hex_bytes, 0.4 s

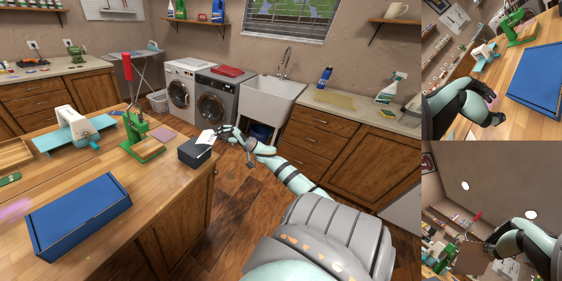R 48 375 519, -92 29 27, -25 -95 19, 0, tips 12 35 104, 17 43 105, 4 43 105. L -474 375 158, 0 100 0, 40 0 -91, 32, tips 13 -17 105, 18 -62 105, 3 -62 106. Base. Head -47 35. Camera 553, 3 61 79, 100 -6 0

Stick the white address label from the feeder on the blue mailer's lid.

9208248E8800800800FFF8008008008008008008008008007FF7FC802800800800997800800800800800800800800800800800800800800
